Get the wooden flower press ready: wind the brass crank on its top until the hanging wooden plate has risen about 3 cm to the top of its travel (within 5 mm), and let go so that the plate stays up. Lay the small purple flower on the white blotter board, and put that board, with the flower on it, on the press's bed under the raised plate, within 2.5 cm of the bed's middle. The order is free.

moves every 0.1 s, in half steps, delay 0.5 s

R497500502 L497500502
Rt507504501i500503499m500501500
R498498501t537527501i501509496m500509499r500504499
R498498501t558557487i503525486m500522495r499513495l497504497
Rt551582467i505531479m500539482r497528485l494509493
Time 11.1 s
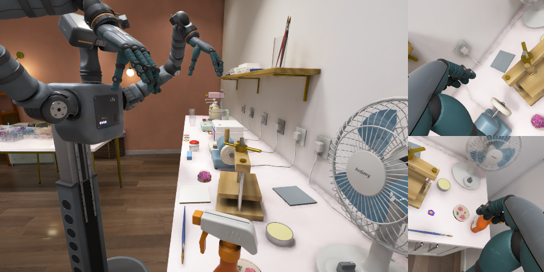C515 R458505375500600500595500469096t515488623i521606624m504606625r487607622l472604602e374474358 L500492455500600500405500531096t515512623i521394624m504394625r487393622l472396602e460484514

Rt512589453i505530475m500536479r495531480l490516486
Rt487563462l491516485
Rt479533481i501504496m501508493r498509492l494508492
Rt489509496i499498502m501499501r500503497l497503497
Rt495494506i493475519m500472518r500490508l499499500
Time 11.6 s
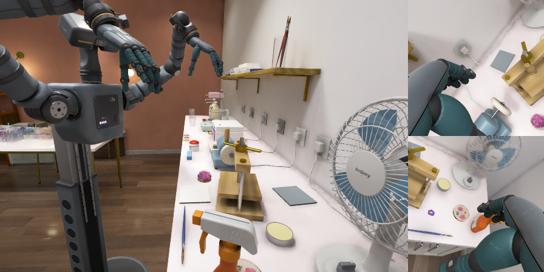C515 R458505375500600500595500469083t563523620i523621617m504622623r487615619l471605602e374474358 L500492455500600500405500531096t515512623i521394624m504394625r487393622l472396602e460484514

Rt492479511i490441528m499426517r502450520l502477512
Rt482465511i492420521m501401481r506409500l510437506
Rt470456500i497434507m502423454r507413461l515425477
Rt471462494i500464498m503465454r505448446l512447456
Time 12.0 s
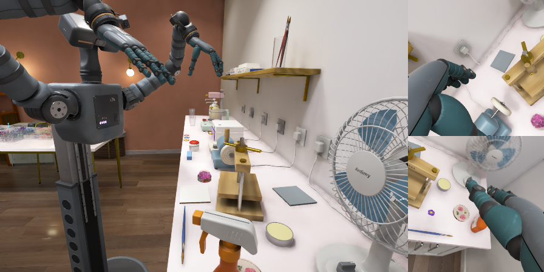C515 R458505375500600500595500469031t562600577i526641601m504652604r483642601l462618591e374474358 L500492455500600500405500531096t515512623i521394624m504394625r487393622l472396602e460484514

Rt481478494m501493478
Rt492491497i500497499l503498484
Rt497498498i501497499r500500497l501500495
Rt498498499i501496499m500500499
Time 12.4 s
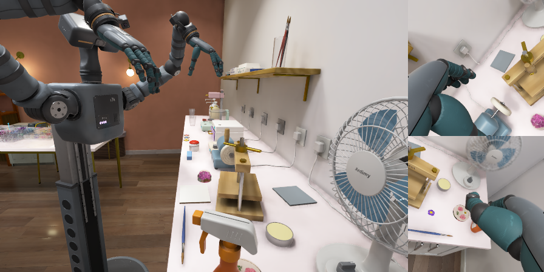C515 R458505375500600500595500469000t547576588i516574629m504561609r487570615l468574605e374474358 L500492455500600500405500531096t515512623i521394624m504394625r487393622l472396602e460484514

R495498496502502499500t498498499i500497499
R491494489502504496500t499499499
R486488480501508495500t499499499i500499500
R482486473504510495500t499500499
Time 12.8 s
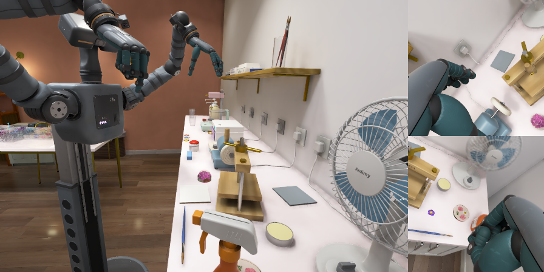C515 R458505375500600500595500469000t524546582i516552626m506544575r490540566l477538561e374474358 L500492455500600500405500531096t515512623i521394624m504394625r487393622l472396602e460484514

R478486467508512493500e477512493
R475484461508514490500e470516492
R470484457510516489500e470524488
R465486453512518488500e468530484
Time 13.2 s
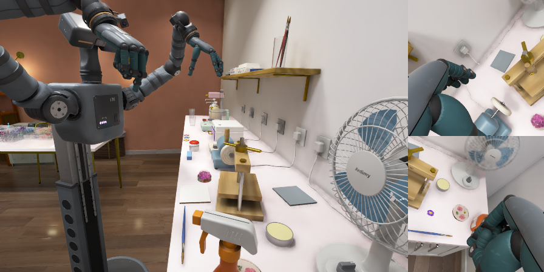C515 R457504373502600501594499467000t522544581i517548625m506544574r490540566l478538560e372475357 L500492455500600500405499531096t515512623i521394624m504394625r487393622l472396602e460484514

R462488451514518489500e466534483
R462492451516518488500e468540482
R463496452518518487500e471546482
R464502454521516488500e474552480
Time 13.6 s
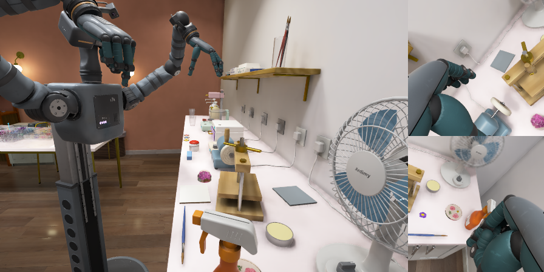C515 R453501366507600506591496459000t521544580i517547624m506544574r490540566l478538560e367478355 L500492455500600500405499531096t515512623i521394624m504394625r487393622l472396602e460484514

R467508459523514488500e481556479
R472514465524512490500e488558479
R479518473524508490500e497560479
R489520481524504490500e506562478
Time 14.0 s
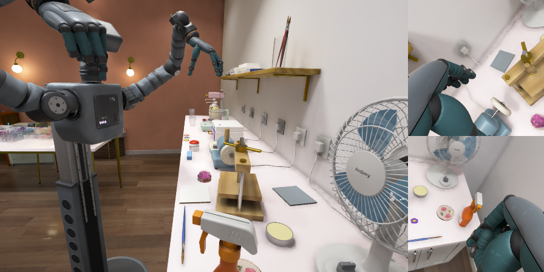C515 R446498355518597515584493446000t521544580i517547624m506544574r490540566l478538560e359487351 L500492455500600500405500531096t515512623i521394624m504394625r487393622l472396602e460484514

R497522490524502490500e516560479
R506522499524498493500
R515520510522494494500
R524516521519490496500e545546482
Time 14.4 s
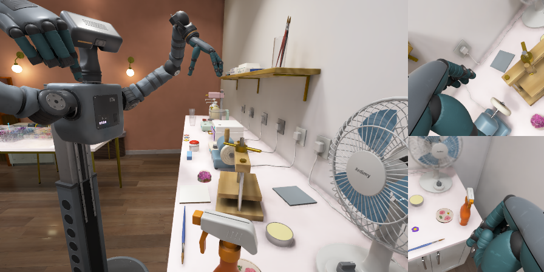C515 R439500345530590532576497435000t521544580i517547624m506544574r490540566l478538560e354504345 L500492455500600500405499531096t515512623i521394624m504394625r487393622l472396602e460484514

R532510530517486497500e547528489 Le501498497
R535504540512484497500e561526485
R540498548506482499500e576522487
R548500553499480503500e582510493
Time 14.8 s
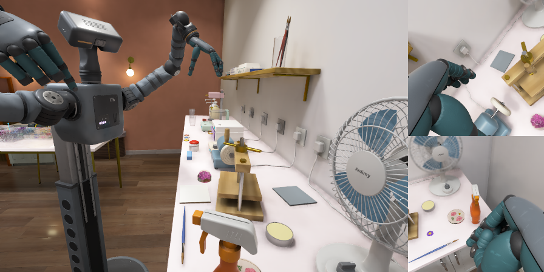C515 R439504343536581547576503435000t521544580i517547624m506544574r490540566l478538560e357514341 L500492455500600500405499531096t515512623i521394624m504394625r487393622l472396602e460484514

R556506560491478505500e587500497 L499500503
R565512566482478508500e591492504
R564514569473478509500e591482513 Le500500496
R561514571467478508500e583478518
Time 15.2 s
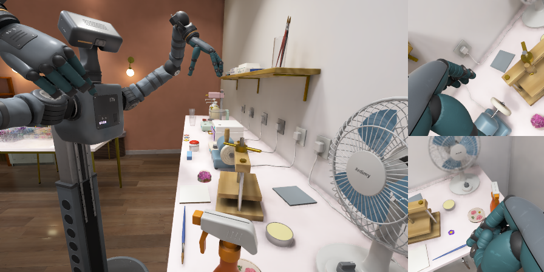C515 R446506349533573560582509444000t521544580i517547624m506544574r490540566l478538560e369522338 L500492455500600500405500531096t515512623i521394624m504394625r487393622l472396602e460484514

R552512569466480506500e580472525
R546506566464482505500e570464528
R538502561463484504500e562460531
R531500556463486501500e553462531
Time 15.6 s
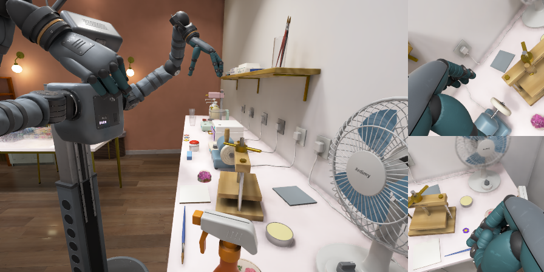C515 R461508364517580558591510459000t521544580i517547624m506544574r490540566l478538560e393521338 L500492455500600500405500531096t515512623i521394624m504394625r487393622l472396602e460483514

R524500549465488500500e543466530
R520498542469490499500e536466530
R516496535474492499500
R510496529476494498500
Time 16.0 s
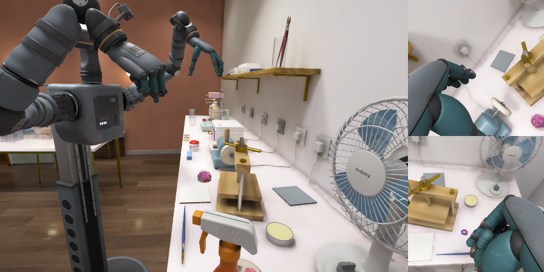C515 R472511377505593536596506471000t521544580i517547624m506544574r490540566l478538560e409513344 L500492455500600500405500531096t515512623i521394624m504394625r487393622l472396602e459483514

R506496522480496498500
R505496516486498499500
R502496511493498500500e509488511
R499498505497498499500e499492503
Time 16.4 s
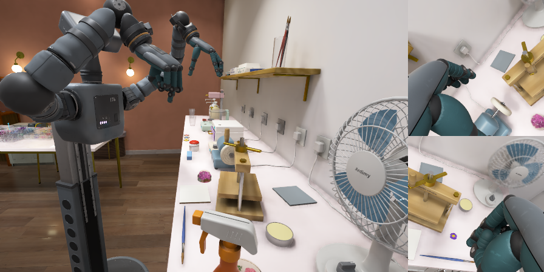C515 R478511386502599511598500479000t521544580i517547624m506544574r490540566l478538560e417506351 L500492455500600500405500531096t515512623i521394624m504394625r487393622l472396602e459483514

hold
R497500499
hold
hold
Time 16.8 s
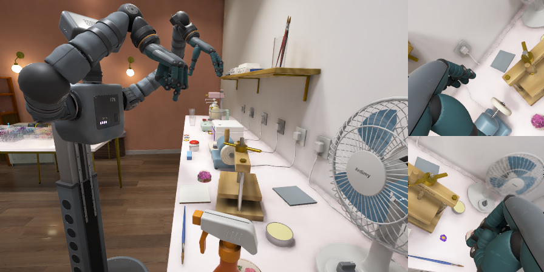C515 R480511390503600498598497482000t521544580i517547624m506544574r490540566l478538560e420503354 L500492455500600500405500531096t515512623i521394624m504394625r487393622l472396602e459483514

hold
hold
R494500501
hold
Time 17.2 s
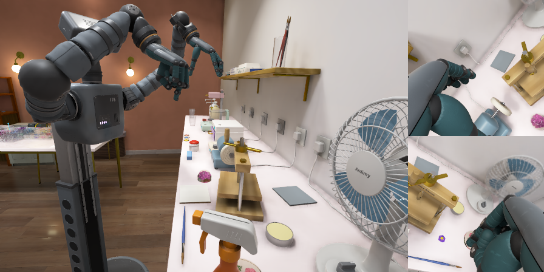C515 R480511391503600497598496483000t521544580i517547624m506544574r490540566l478538560e420502354 L500492455500600500405500531096t515512623i521394624m504394625r487393622l472396602e459483514

R496498500
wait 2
R517506518497496499500e508492509 L508516502491498501500t500498501i500502501m500503500r500503500l500502501
R541512534496492498500e519488521 L523536503481498504500t500492501i500508501m500508500r500509500l500506503
R561516548496488498500 L536554506474496506500t500489501i500511501m500512500r500512500l500508504
R576520557495486496500 L545566506469494507500t500488500i500512500m500512500r500512500
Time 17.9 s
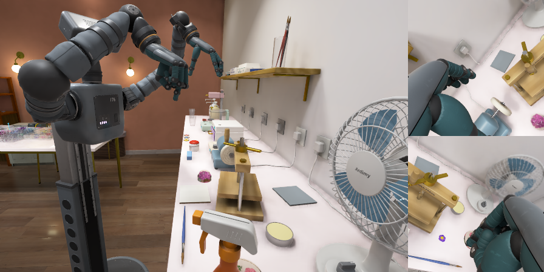C515 R480511391503600497598496483000t521544580i517547624m506544574r490540566l478538560e419502354 L500492455500600500405500531096t515512623i521394624m504394625r487393622l472396602e459483514

R581522562495484496500 L547570505466494506500t500495501i500501500m500501500r500505500l501504502
R578522561495484496500 L544570504465496507500t500483501i500508501m500504500r500504500l501504502
R575522560497484495500 L543568502465496507500t500498500i500501500m500501500
R577520559496484493500 L543570502467494508500t500487500i500508500m500505500l500503501
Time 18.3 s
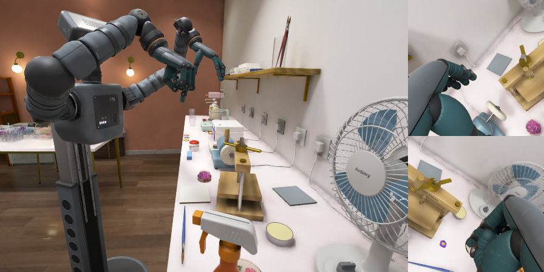C515 R488513397504600495599495489000t521544580i517547624m506544574r490540566l478538560e424500359 L505499455497599488404501529088t515505624i521402626m504401625r488401622l472401605e462490519

R579522558494484494500 L543570502467494508500t500506499i500498499m500502500
R579524558495484496500 L544572500465494507500i500499500
R572528555497484495500e528502590 L544570500466494506500
R562534547496484493500e517496583 L542568501466494506500l500501500
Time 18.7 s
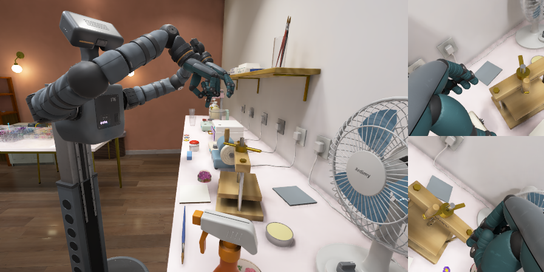C515 R505517409506599492600494499000t521544580i517547624m506544574r490540566l478538560e433501368 L514513454493594465403502526070t515493625i521409626m504406625r488408622l473406607e463501526

R539536526496486493500e507504547 L542570501466494506500t500501500
R511540507499490494500e505514501 L543572498466494506500l500501501
R496530498501494497500e502512487 L535570489467494508500
L526566480469494507500
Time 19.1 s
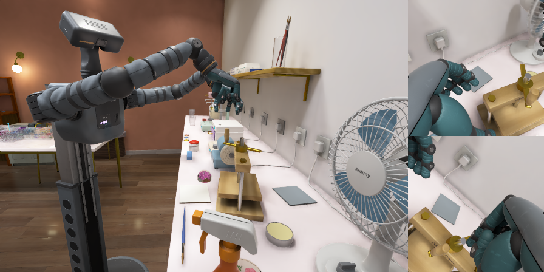C515 R523523422510599490599492512000t521544580i517547624m506544574r490540566l478538560e442502386 L525529454489581442402502521071t515495625i521410626m504409625r488409622l472408608e462514533

L512552477474494504500l500499500
L498534478481496504500
L494516485489498502500
hold
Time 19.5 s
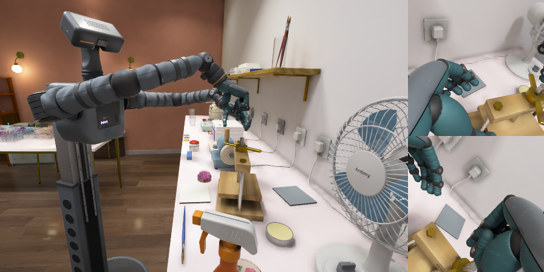C515 R531532427514598488597489522000t521544580i517547624m506544574r490540566l478538560e444503394 L536546453487560421401501516073t515497624i521409626m504409625r488409622l472409608e462528533

R494500497
hold
hold
L496498498
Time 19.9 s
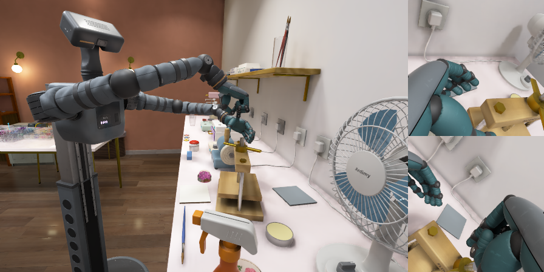C515 R531532427514598489597489522000t521544580i517547624m506544574r490540566l478538560e444503394 L538554448488547412401500513073t515497624i521409626m504409625r488409622l472408608e463535531

L495496496
R492498495 L492496495
hold
hold
hold
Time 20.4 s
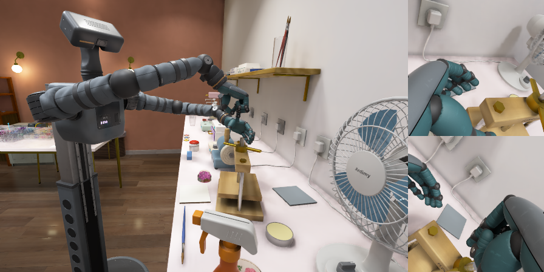C515 R531532427514598489597489522000t521544580i517547624m506544574r490540566l478538560e444503394 L538554448488547412401500513073t515497624i521409626m504409625r488409622l472408608e463535531

R496500498 L494504485t500497500i500502500m500503500r500503500l500504501
L493510472t500491500i500507500m500509500r500509500l500509501
L493512465t500488500i500510500m500512500r500512500l500512500
L493510465t500489500i500510500m500512500r500512500l500508499e512496481
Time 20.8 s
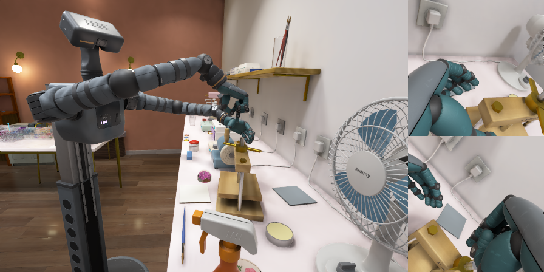C515 R530532427514598489597489522000t521544580i517547624m506544574r490540566l478538560e443503393 L537554448488547412401500513073t515497624i521409626m504409625r488409622l472408608e463535531

L492510467t500490500i500511500m500512500r500512500l500508499e512496481
L492508475t500491500i500511500m500505500r500505500
L493506483t500498500i500506500m500501500r500505500l500505500
Lt500497499i500503499m500502499r500501500l500504500
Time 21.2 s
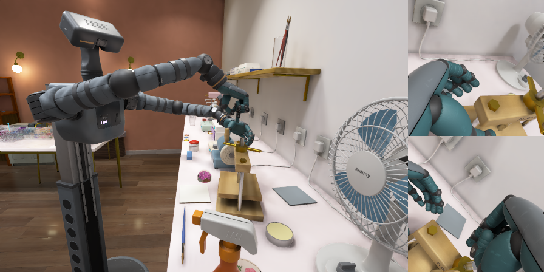C515 R531532427514598489597489522000t521544580i517547624m506544574r490540566l478538560e443503393 L537556444488547412401500513063t515492625i521414626m504415625r488414622l473416610e463536530

Lt501483496i500509498m500506498r500503499
L492500495t502470491i499515496m500509497r500504499l500502500
Lt503467490i499517496m500510498r500505499
R495500499 Lt503467490i499519496m500511498l500502500
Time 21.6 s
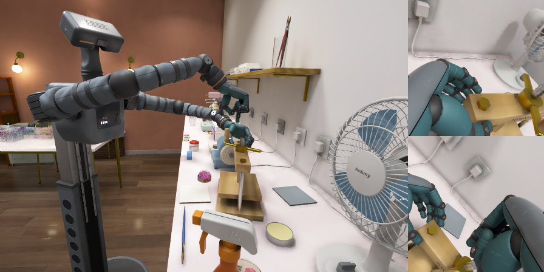C515 R531532427514598489597489522000t521544580i517547624m506544574r490540566l478538560e444503393 L537558438489547412401500513041t515482625i521426626m504425626r488426622l473426609e465535526

Lt503468490i500519495
Lt503469491i500518496
R492502498 Lt502474493i500515497m501509498r501504499
R484518496499500503500 Lt502476494i500513497m500508498
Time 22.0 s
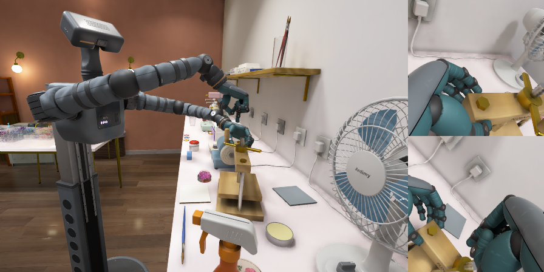C515 R531532427514598489597489522000t521544580i517547624m506544574r490540566l478538560e443503393 L536558438489547412401501513038t515480624i521427625m504426625r487426621l472430609e466535526

R474534492497502506500 Lt501479495i500512498m500507498r501503500
R466540485498502508500 Lt501481496i499511498
R458540476499502510500 Lt501482496i499510498m500506499r500502500
R457526463498502513500 Lr500503499
R460510452499500510500
R469504444 Lt501480496i500511498
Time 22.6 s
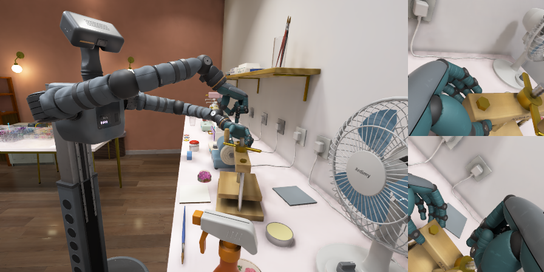C515 R529535426512598488597491522000t521544580i517547624m506544574r490540566l478538560e443505390 L536558438489547412401500513039t515480624i521427625m504427625r488427621l472431609e466535526

R479502438 Lt501479495m500507498
R496500438501500497500
R508498439502500492500
R522498443502498487500e487508478
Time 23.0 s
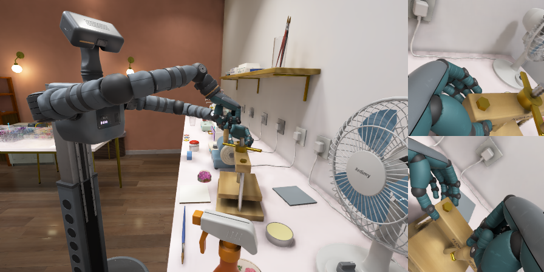C515 R522541421506599486598497520000t521544580i517547624m506544574r490540566l478538560e442506383 L536558438489547412401500513039t515481624i521427625m504427625r488427622l472431609e466535526

R532500448503498482500
R541500459504498479500i499502501
R547500470504498479500
R553500487504496479500i499503501
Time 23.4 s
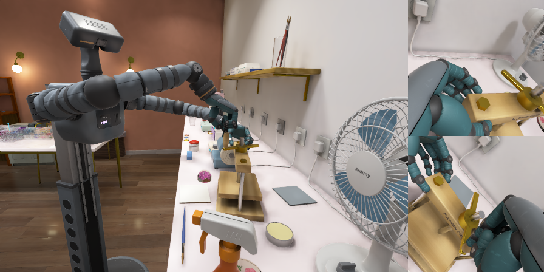C515 R518542409505599486598498521000t521544580i517547624m506544574r490540566l478538560e437508372 L536558438489547412401500513039t515481624i521427625m504427625r488427621l472431609e466535526

R555500498504496479500
R554500512505498481500
R550500526503498482500
R541502538503498485500
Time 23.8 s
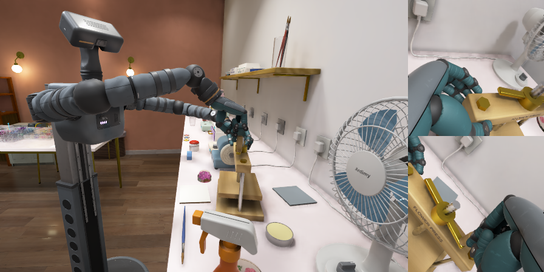C515 R527542397519598490596484522000t521544580i517547624m506544574r490540566l478538560e435512368 L536558438489547412401500513039t515481624i521427625m504427625r488427621l472431609e465535526

R533500548501498490500
R522498557501500495500
R509498562
R494500561498502504500
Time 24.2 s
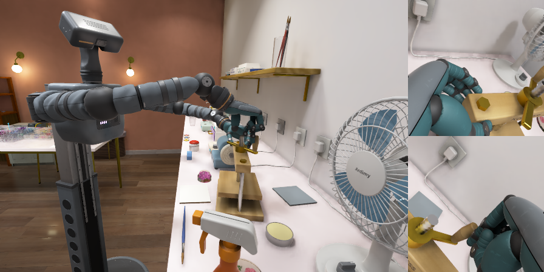C515 R539542397531595493593471524000t521544580i517548625m506544574r490540566l478538560e439515373 L536558438489547412401500513039t515481624i521427625m504427625r488427621l472431609e465535526

R482500560496502509500
R468498556498502513500
R457498549497502515500e500480516
R448498538497502518500i500499500
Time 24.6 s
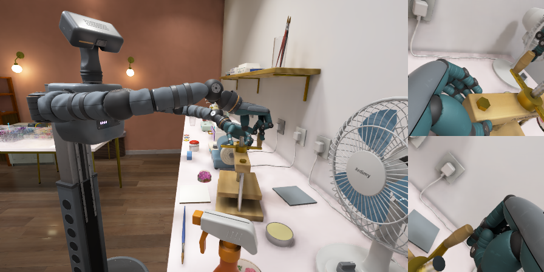C515 R548542409539592495590464524000t521544580i517548625m506544574r490540566l478538560e445516387 L536558437488547412401500513039t515481624i521427625m504427625r488427621l472431609e466535526

R442498527496502521500
R438498513496502521500i500498499
R437498500496504521500i500497499
R440498485495504519500
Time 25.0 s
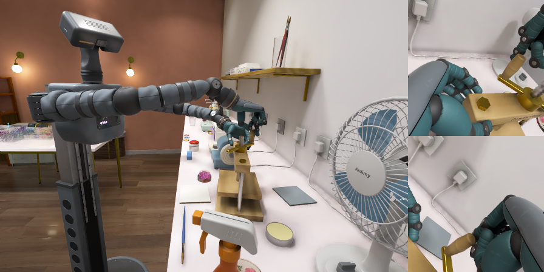C515 R546542420533594493592470523000t521544580i517550625m506544574r490540566l478538560e446514393 L536558437488547412401500513039t515481624i521427625m504427625r488427621l472431609e466535526

R442498472497502518500i501495498
R449498461499502514500i500497499
R459498450499500510500i500497499
R471500443499500505500i500497499e482498457
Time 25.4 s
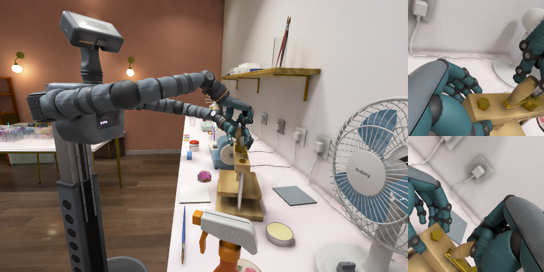C515 R534542427519598489596484523000t521544580i517550625m506544574r490540566l478538560e445510391 L536558437488547412401500513039t515481624i521427625m504427625r488427621l472431609e465535526

R482500438
R496498438500500496500i500497499 Lt500478495
R507500438502498492500
R521500441504498486500
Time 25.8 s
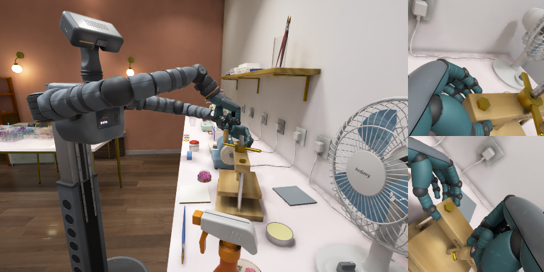C515 R520542420505599487598498521000t521544580i517549625m506544574r490540566l478538560e441508380 L536558437488547412401500513039t515481624i521427625m504427625r488427621l472431609e466535526

R532500448504498484500i500501500
R541500459503498482500
R550500470504498479500
R553500487504496479500i500501500
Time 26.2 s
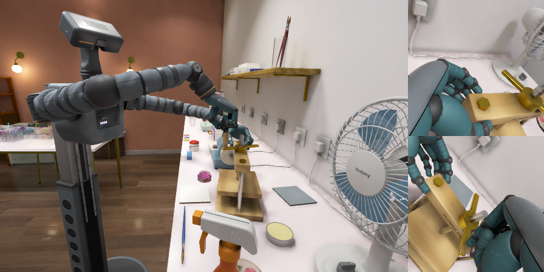C515 R518542409505599486598498521000t521544580i518546624m506544574r490540566l478538560e437508373 L536558437488547412401500513039t515481624i521427625m504427625r488427621l472431609e466535526

R554500501504496479500i499505502
R555500514504498479500
R549502524503498482500
R533500529502498487500
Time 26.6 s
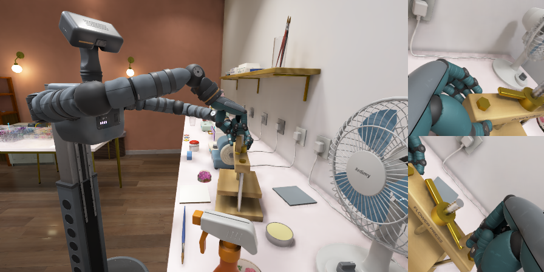C515 R526542397516598489597486522000t521544580i518545623m506544574r490540566l478538560e435512368 L536558437488547412401500513039t515481624i521427625m504427625r488427621l472431609e466535526

R519500524502500492500
R506500515
hold
hold
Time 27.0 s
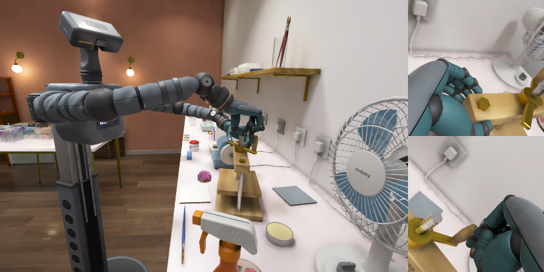C515 R540542398533594493592470524000t521544580i517547624m506544574r490540566l478538560e440517375 L536558437488547412401500513039t515481624i521427625m504427625r488427621l472431609e466535526

hold
hold
hold
R494500501
